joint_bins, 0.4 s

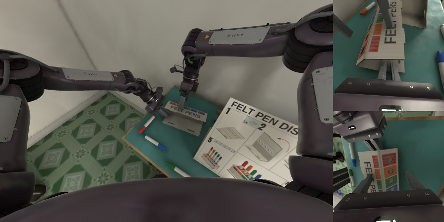R joints 114 19 -126 79 -70 48 83, 498 -112 87, -33 16 -93, 83 -42 -37, 94. L joints 101 22 -129 85 -19 45 55, 474 -28 18, -32 -64 -71, -89 45 -1, 10. Torso joints 583. Base. Camera 126 -4 534, 59 -3 -81, -6 -100 0

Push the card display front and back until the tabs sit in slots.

123 145 143 196 152 53 188 218 128 128 128 128 128 128 128 23 128 128 128 128
